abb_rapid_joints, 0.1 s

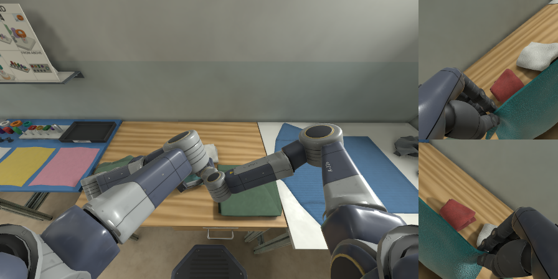R joints 14 75 -120 104 9 -66 112, 440 55 293, 19 19 -96, 94 24 24, 0, tips 15 40 125, 22 51 126, 3 50 125, -12 47 122, -28 49 109. L joints -28 75 125 111 -17 -93 -116, 441 249 294, 19 -19 -96, -94 25 -24, 0, tips 17 -40 124, 22 -51 126, 2 -47 125, -13 -47 122, -28 -49 109. Torso joints 689. Base. Head 0 49. Camera 112 0 887, 66 0 -75, 0 -100 0
T_ROB_R: MoveAbsJ [13.8,74.6,-120.2,104.2,9.1,-65.9,112.0], vmax, fine, tool0;
T_ROB_R: g_MoveTo 0.0;
T_ROB_R: Set_thumb [15.4,40.1,125.2];
T_ROB_R: Set_index [22.0,50.7,125.8];
T_ROB_R: Set_middle [3.4,49.9,124.9];
T_ROB_R: Set_ring [-12.4,46.6,121.8];
T_ROB_R: Set_little [-27.6,48.9,109.2];
T_ROB_L: MoveAbsJ [-28.1,75.4,124.8,110.7,-17.0,-92.9,-116.2], vmax, fine, tool0;
T_ROB_L: g_MoveTo 0.0;
T_ROB_L: Set_thumb [16.5,-40.4,124.4];
T_ROB_L: Set_index [21.5,-51.2,125.9];
T_ROB_L: Set_middle [2.3,-46.7,125.4];
T_ROB_L: Set_ring [-12.6,-46.9,121.8];
T_ROB_L: Set_little [-27.9,-48.7,109.3];
Set_torso [688.5];
Set_base [0.0,0.0,0.0];
Set_head [0.1,48.8];

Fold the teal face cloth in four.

T_ROB_R: MoveAbsJ [13.4,72.0,-121.9,104.7,6.4,-67.8,113.6], vmax, fine, tool0;
T_ROB_R: Set_thumb [19.6,77.5,105.5];
T_ROB_R: Set_index [18.5,28.9,115.1];
T_ROB_R: Set_middle [4.9,41.0,119.9];
T_ROB_R: Set_ring [-12.4,47.3,121.8];
T_ROB_R: Set_little [-27.5,49.2,109.2];
T_ROB_L: MoveAbsJ [-27.6,73.7,127.2,111.3,-15.7,-94.0,-118.5], vmax, fine, tool0;
T_ROB_L: Set_thumb [20.3,-75.2,105.0];
T_ROB_L: Set_index [18.4,-27.8,114.4];
T_ROB_L: Set_middle [5.4,-37.0,119.5];
T_ROB_L: Set_ring [-12.6,-47.7,121.8];
T_ROB_L: Set_little [-27.9,-49.4,109.3];
Set_base [0.0,0.1,0.0];
Set_head [0.0,48.8];
